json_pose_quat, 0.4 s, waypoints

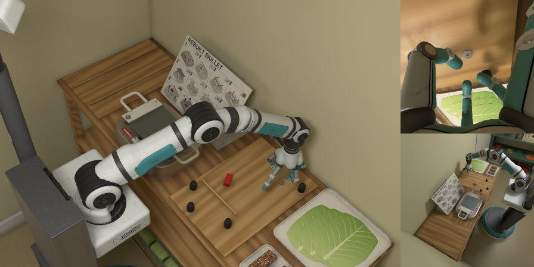R 729 -183 75, 0 1 -100, 37 -93 -1, 34, tips 0 -25 132, 113 -37 129, 14 20 132, -15 20 132, -112 -36 129. Base. Camera -269 -794 1556, 44 49 -75, 77 -64 4
{"arm": {"position": [0.729, -0.183, 0.075], "rotation": [0.004, -0.982, -0.191, 0.000], "gripper": 0.034, "thumb": [0.000, -0.025, 0.132], "index": [0.113, -0.037, 0.129], "middle": [0.014, 0.020, 0.132], "ring": [-0.015, 0.020, 0.132], "little": [-0.112, -0.036, 0.129]}, "base": [0.000, 0.000, 0.000]}

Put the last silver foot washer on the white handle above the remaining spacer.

{"arm": {"position": [0.731, -0.183, 0.008], "rotation": [0.000, -0.982, -0.189, 0.002], "index": [0.112, -0.036, 0.130], "little": [-0.112, -0.037, 0.129]}}
